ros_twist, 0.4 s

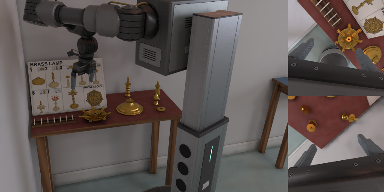R 511 -272 948, 23 13 -96, 73 63 26, 109. L 456 234 943, 24 4 -97, 22 -98 1, 110. Base. Camera -706 910 1496, 66 -62 -42, -67 -74 4

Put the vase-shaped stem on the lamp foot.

right_twist: {linear: {x: -0.118, y: -0.040, z: -0.130}, angular: {x: -0.15, y: 0.38, z: -0.30}}
right_gripper: {position: 0.060}
left_twist: {linear: {x: 0.000, y: 0.000, z: 0.000}, angular: {x: 0.00, y: 0.00, z: 0.00}}
left_gripper: {position: 0.110}
cmd_vel: {linear: {x: 0.000, y: 0.000}, angular: {z: -0.002}}
